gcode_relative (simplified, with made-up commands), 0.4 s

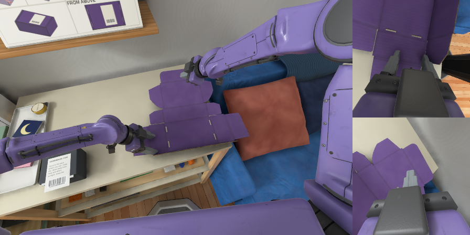R 636 -97 940, 58 38 -72, 82 -31 49, 0. L 399 63 800, 6 -57 -82, -99 -11 0, 60. Base. Head -6 57. Camera 118 -7 1419, 54 -6 -84, -11 -99 0

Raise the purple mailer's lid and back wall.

T1 G91 G1 X50.6 Y-12.2 Z-4.0 A12.3 B10.0 C-18.3 S0.4
